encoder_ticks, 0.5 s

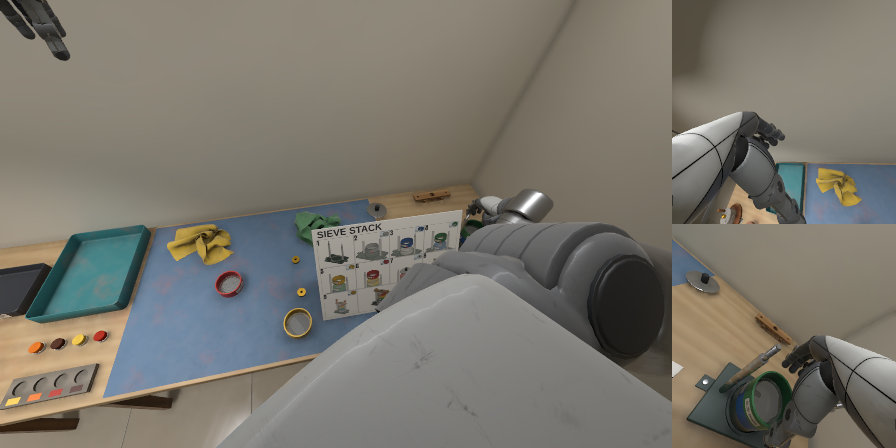R joints -54 50 21 105 28 -36 40, 157 -762 120, -9 -11 -99, 78 -63 0, 90, tips 10 -2 134, 25 104 135, 7 104 135, -11 105 131. L joints 106 29 -61 83 71 -97 73, 691 -61 670, 0 0 -100, -100 0 0, 104, tips 9 10 133, 25 -112 135, 6 -113 135, -11 -113 131. Torso joints 891. Base. Head -43 52. Camera 108 -56 783, 45 -43 -79, -69 -73 0
1437,2615,2282,3239,2364,1643,2502,90,10,-2,134,25,104,135,7,104,135,-11,105,131,3258,2381,1352,2995,2856,940,2882,104,9,10,133,25,-112,135,6,-113,135,-11,-113,131,891,0,0,2048,1554,2635

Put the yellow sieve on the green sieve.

1319,2647,2439,3349,2704,1711,2365,91,10,-2,134,25,105,135,7,105,135,-11,106,131,3259,2381,1352,2994,2856,940,2881,104,9,10,133,25,-112,135,6,-113,135,-11,-113,131,891,0,0,2048,1554,2635
